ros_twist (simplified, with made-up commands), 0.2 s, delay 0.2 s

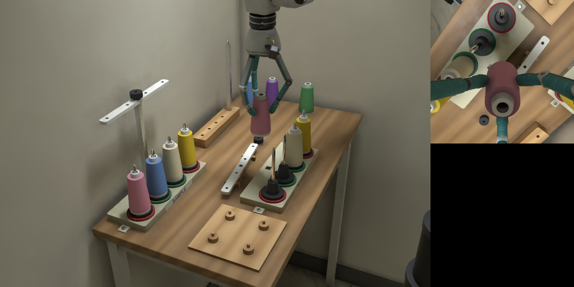R 482 -127 213, 1 0 -100, 96 26 1, 38, tips 0 -25 199, 22 13 199, -22 13 199. Base. Camera -1 799 714, 48 -72 -50, -84 -54 -4

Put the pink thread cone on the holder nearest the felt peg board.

twist: {linear: {x: -0.098, y: 0.095, z: 0.000}, angular: {x: 0.00, y: 0.00, z: 0.00}}
gripper: {position: 0.024}
thumb: {thumb_x: 0.000, thumb_y: 0.000, thumb_z: 0.000}
index: {index_x: 0.000, index_y: 0.000, index_z: 0.000}
middle: {middle_x: 0.000, middle_y: 0.000, middle_z: 0.000}
cmd_vel: {linear: {x: 0.000, y: 0.000}, angular: {z: 0.00}}
